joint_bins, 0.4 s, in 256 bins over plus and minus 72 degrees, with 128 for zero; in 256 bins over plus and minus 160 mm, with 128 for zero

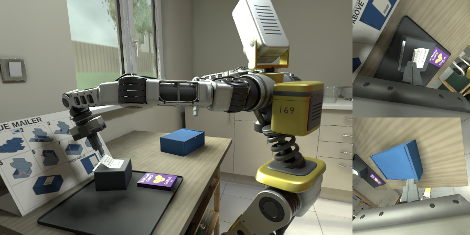R joints 103 25 -114 58 -40 85 16, 522 -120 170, -28 41 -87, 10 -88 -46, 0. L joints 103 65 -114 54 -66 99 128, 421 509 132, -22 -26 -94, -61 -71 34, 0. Torso joints 380. Base. Camera -329 790 403, 73 -65 -20, -67 -74 -3

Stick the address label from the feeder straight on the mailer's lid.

128 128 128 128 128 128 128 0 141 135 132 144 124 138 141 1 128 128 128 128
